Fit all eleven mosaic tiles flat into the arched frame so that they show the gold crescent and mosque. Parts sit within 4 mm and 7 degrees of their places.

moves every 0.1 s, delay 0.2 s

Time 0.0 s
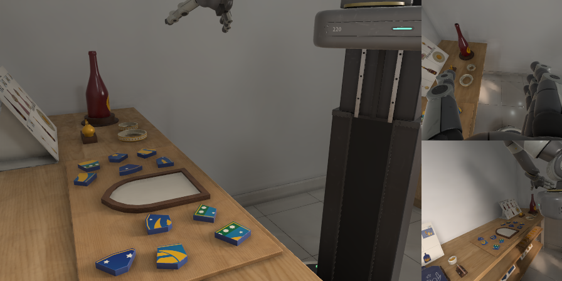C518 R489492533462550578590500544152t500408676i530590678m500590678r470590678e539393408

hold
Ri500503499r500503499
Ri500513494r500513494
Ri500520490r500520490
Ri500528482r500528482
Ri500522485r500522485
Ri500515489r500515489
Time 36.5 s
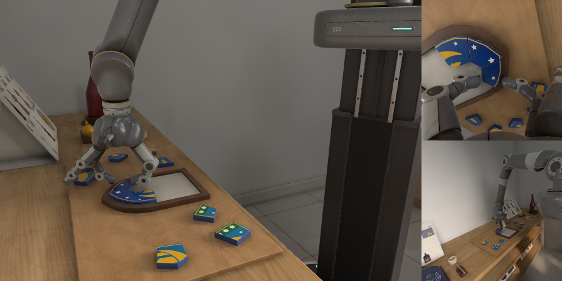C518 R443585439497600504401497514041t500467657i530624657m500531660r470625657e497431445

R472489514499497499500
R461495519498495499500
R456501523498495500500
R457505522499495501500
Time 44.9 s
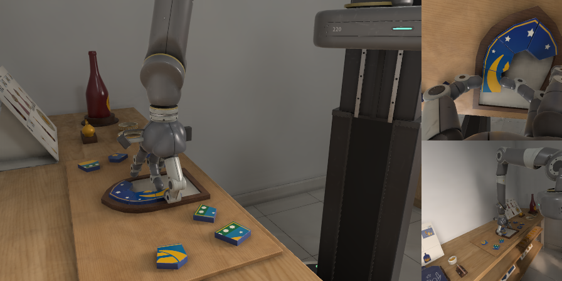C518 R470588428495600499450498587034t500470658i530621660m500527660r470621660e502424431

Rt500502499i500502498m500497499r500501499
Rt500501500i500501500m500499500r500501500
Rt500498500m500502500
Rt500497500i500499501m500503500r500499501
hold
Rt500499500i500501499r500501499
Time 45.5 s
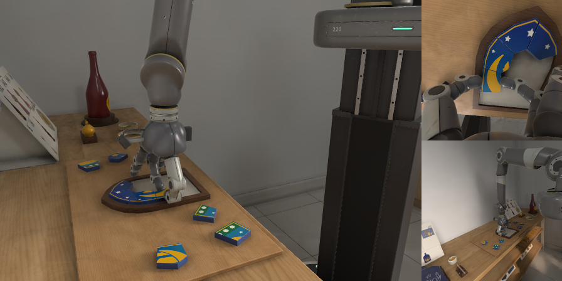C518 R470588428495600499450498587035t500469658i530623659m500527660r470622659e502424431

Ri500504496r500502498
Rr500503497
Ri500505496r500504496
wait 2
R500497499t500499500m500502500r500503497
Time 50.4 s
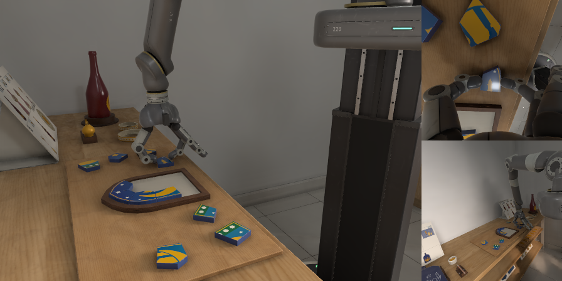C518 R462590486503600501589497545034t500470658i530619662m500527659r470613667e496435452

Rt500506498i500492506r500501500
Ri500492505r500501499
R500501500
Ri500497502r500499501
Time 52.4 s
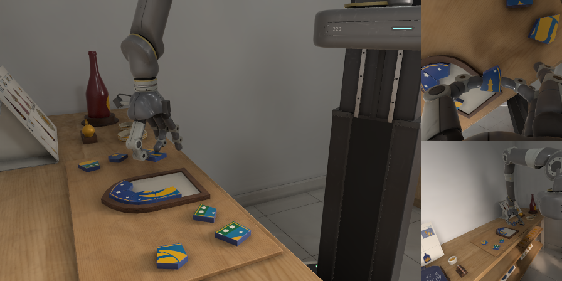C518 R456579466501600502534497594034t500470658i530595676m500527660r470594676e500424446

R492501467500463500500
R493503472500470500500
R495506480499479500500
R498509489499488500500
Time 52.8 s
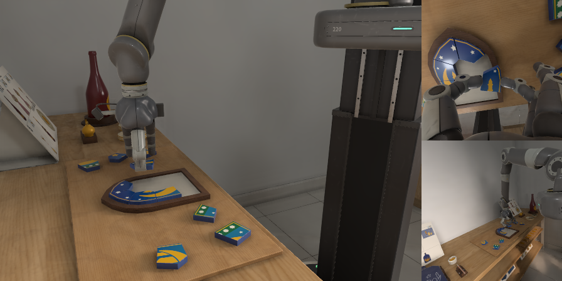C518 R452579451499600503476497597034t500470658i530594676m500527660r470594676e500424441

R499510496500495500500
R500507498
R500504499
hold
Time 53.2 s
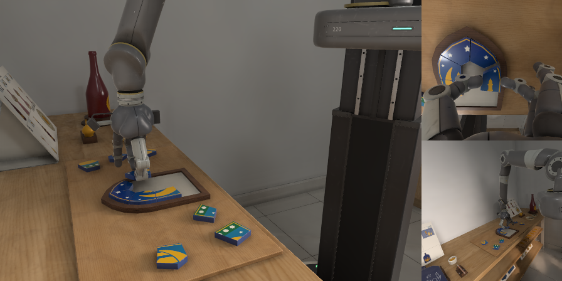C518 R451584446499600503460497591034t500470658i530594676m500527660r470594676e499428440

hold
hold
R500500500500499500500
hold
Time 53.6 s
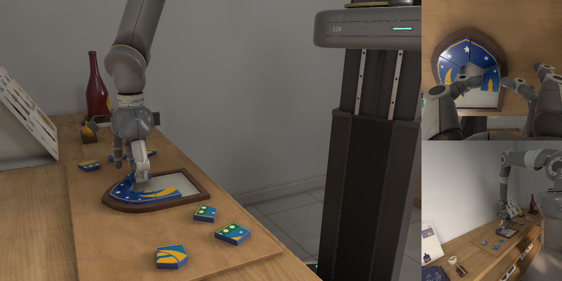C518 R451584446499600502460497592034t500470658i530594676m500527660r470594676e499428440

hold
hold
R501500500500501501500
R502500500500502502500
R502501500500502502500
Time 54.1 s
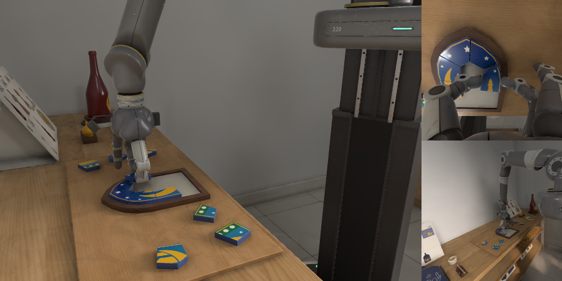C518 R451584446498600502460497591034t500470658i530594676m500527660r470594676e499428440

R501503500
R500505500
R500505500
R500505500
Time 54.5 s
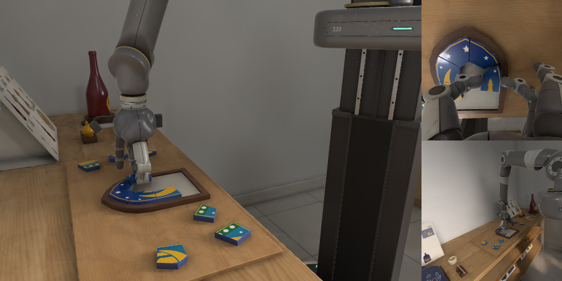C518 R451586447497600503461496592034t500470658i530594676m500527660r470594676e499429440

R499505500
R498505501
R498503501
hold
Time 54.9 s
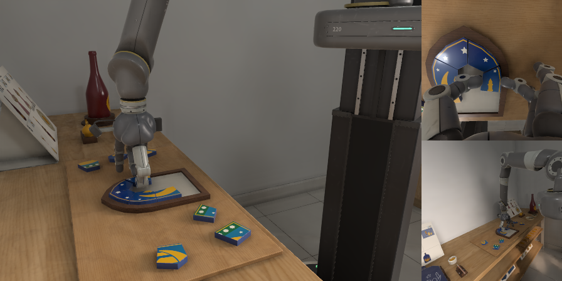C518 R451588447497600503461496592034t500470658i530594676m500527660r470594676e498431440

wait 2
Rt500503499m500495499
Rt500499500m500499500
Rt500498500m500502500
R500501500
hold
Ri500507497r500507497
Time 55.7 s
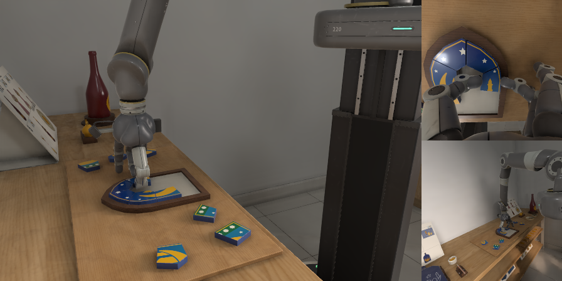C518 R451588447497600503461496592036t500469658i530594676m500528660r470594676e498431440

Ri500512494r500512494
Ri500520489r500516491
Ri500520488r500516490
Ri500517489r500514491
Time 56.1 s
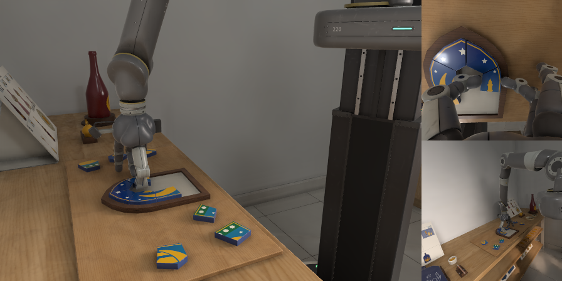C518 R451588447497600503461496592037t500468658i530606671m500529660r470604671e498431440

Ri500510492r500511493
R500498500t500494503i500505495m500507503r500508494
R500495500i500504496r500507495
R500490499t500494502i500503497m500506502r500505496
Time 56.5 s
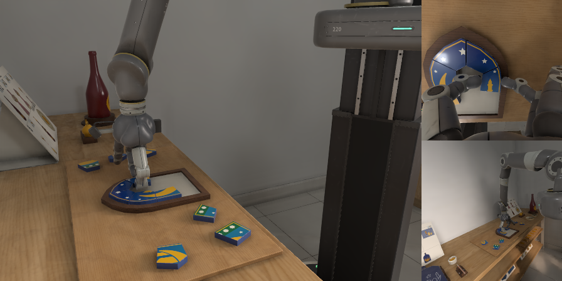C518 R450588447497600503461496592039t500467658i530620661m500530661r470620661e498431440

R501484497i500503497
R504483491500501500500
R508485481500502500500i500503497
R512489469500504500500i500506494
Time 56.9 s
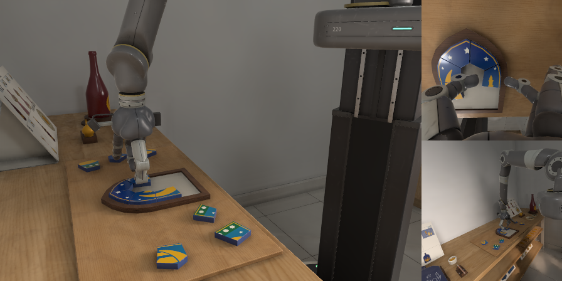C518 R451582445496600502462496592050t500462660i530618663m500536663r470625657e500426439

R516495456500506499500
R520499448500507499500
R521500445501507499500
R521500445501507499500
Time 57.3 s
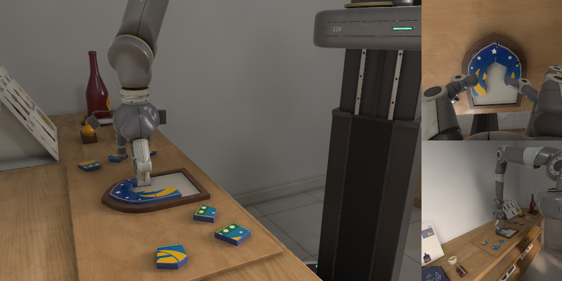C518 R458579426497600502470497595051t500462660i530619662m500536663r470625657e505422425

R522500445500507499500
R521500446500507500500e520501465
R521500445500507500500e521503466
R521502446499506499500e523506465
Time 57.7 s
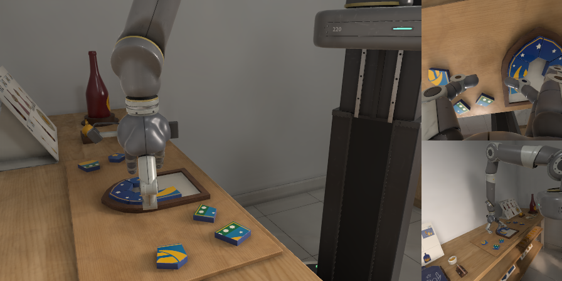C518 R467579402498600503481497598051t500462660i530619662m500536663r470625657e514423406

R520505449499506499500e522509467
R516509459500505500500e517512473
R511512471500504500500
R507512483
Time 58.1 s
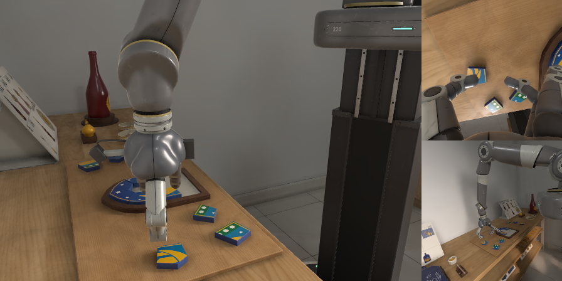C518 R475580381500600503490497599051t500461660i530619662m500536663r470625657e522425394

R502509493
R500505498
hold
R500500500
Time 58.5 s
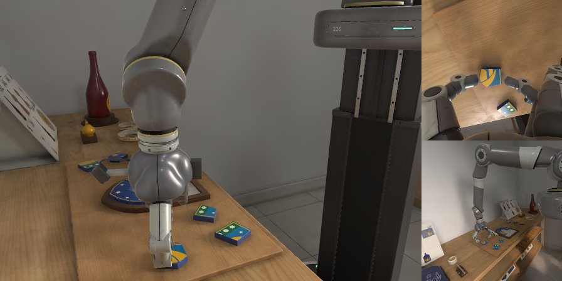C518 R477585375500600503493497600051t500461660i530619662m500536663r470625657e525431388

hold
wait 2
R500502500
R501505500
R501507500
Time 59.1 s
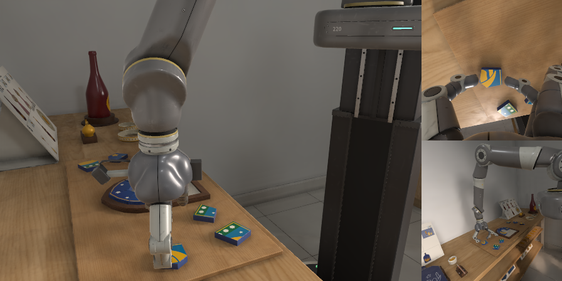C518 R477585375500600503492497600051t500461660i530619662m500536663r470625657e524431388

R500508500
R500507500
R501506500
R500504499
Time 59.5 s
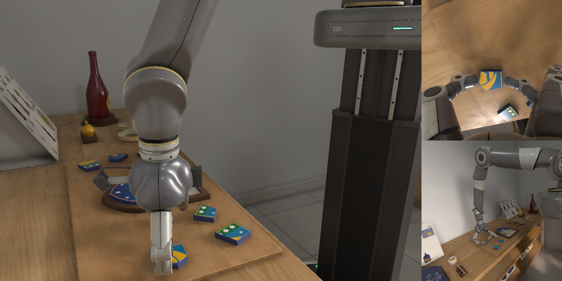C518 R477589375500600503492497600051t500461660i530619662m500536663r470625657e524433388

R500503499
R500501500
hold
hold
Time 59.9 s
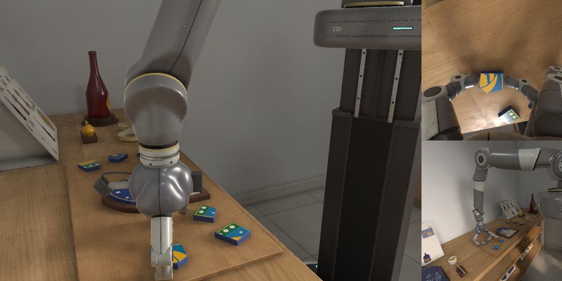C518 R477590375500600503492497600051t500461660i530619662m500536663r470625657e523435387

Rt500505497m500495497
hold
Rt500505498
Rm500499499
Rt500499501i500505495m500497499
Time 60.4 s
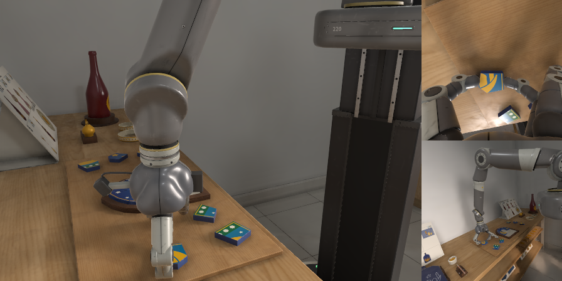C518 R477590375500600503492497600044t500465658i530619662m500532660r470625657e523435388

Rt500500501i500503497m500494498r500497503
Ri500501499r500495505
Rt500501500i500499500r500494505
Rt500503499i500499500r500494505
Ri500499501m500495499r500495504
Rt500504498i500501500m500494498r500497502
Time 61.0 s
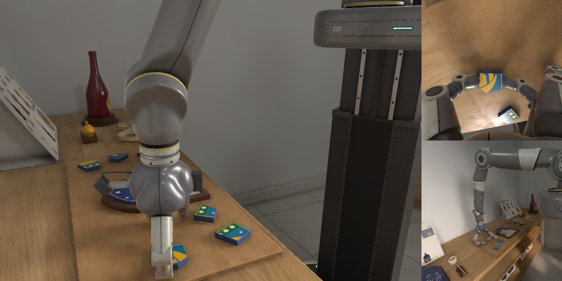C518 R477590375500600503492497600043t500464659i530613666m500531659r470617664e523435388

Ri500500499m500493498r500497502
R500499500t500505498i500498501m500492498r500497502
R500495500i500493504r500499501
R500488500i500492505
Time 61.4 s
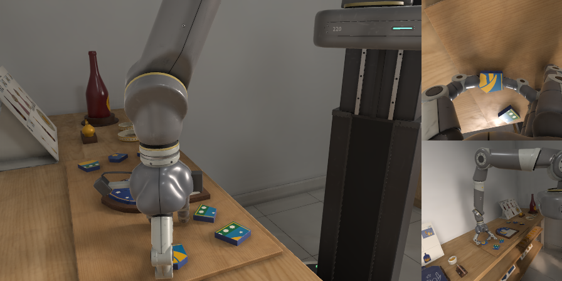C518 R477590375500600503492497600043t500465658i530612667m500531660r470609670e523434388

R500482500i500492505m500491497r500501499
R500480504t500505497i500492505
R498481510
R495486521500499500500i500495502r500496502
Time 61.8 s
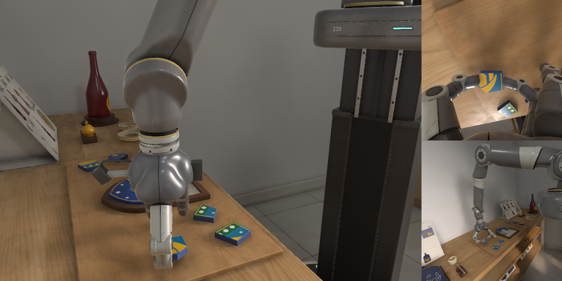C518 R477584375500600503492497600043t500465658i530604672m500531660r470608670e525431388

R492492534500497500500i500498501r500495503
R490497546500497499500
R488499554500496499500t500505498i500497501r500495503
R488500558500496500500i500498501
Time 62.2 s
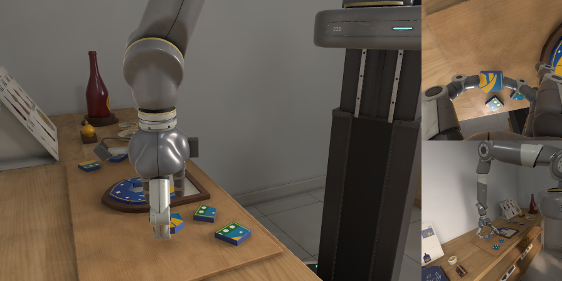C518 R474579390499600503489497599043t500464658i530599675m500531660r470604672e520423397

R488499559500496500500
R488500558500496499500i500498501
R488500558500496500500
R487500558500496500500
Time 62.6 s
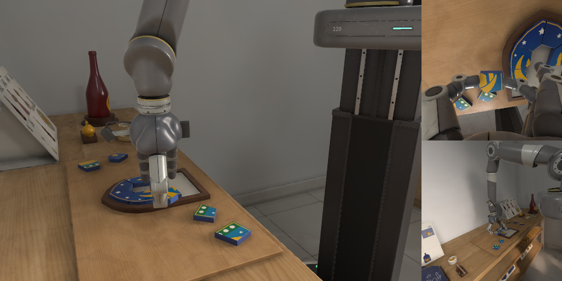C518 R470579412500600502483498599043t500464658i530597676m500531660r470601674e513420411

R488499558500496500500e485499547
R489501553500497500500
R491503544500497500500
R494506531
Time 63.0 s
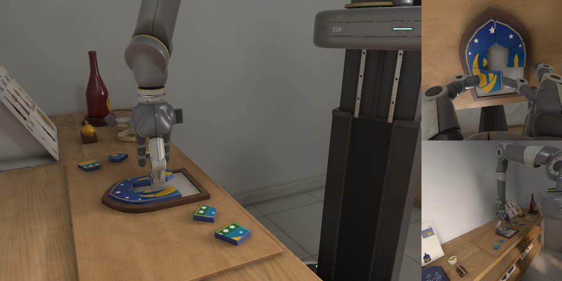C518 R465579438499600502477498597043t500464658i530595677m500531660r470601674e505419431

R496509518501499500500
R498510508
R500507502
R500503500
